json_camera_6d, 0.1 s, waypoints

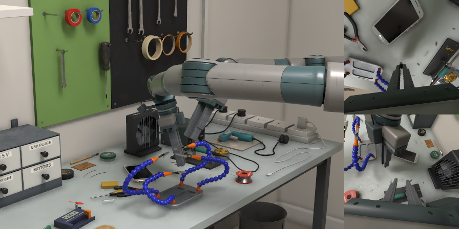R 65 70 1961, -46 89 -3, -50 -23 83, 30. L 29 152 1857, 25 95 20, 18 -25 95, 10. Camera 689, 1 -97 -26
{"right": {"position": [0.065, 0.070, 1.961], "rotation": [-0.735, -0.396, -0.551, -0.503, -0.227, 0.834], "gripper": 0.030}, "left": {"position": [0.029, 0.152, 1.857], "rotation": [-0.952, 0.200, 0.231, 0.178, -0.251, 0.952], "gripper": 0.010}}

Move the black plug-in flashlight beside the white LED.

{"right": {"position": [0.065, 0.070, 1.961], "rotation": [-0.735, -0.396, -0.551, -0.503, -0.226, 0.834], "gripper": 0.030}, "left": {"position": [0.024, 0.146, 1.878], "rotation": [-0.966, 0.260, 0.009, -0.060, -0.258, 0.964], "gripper": 0.000}}
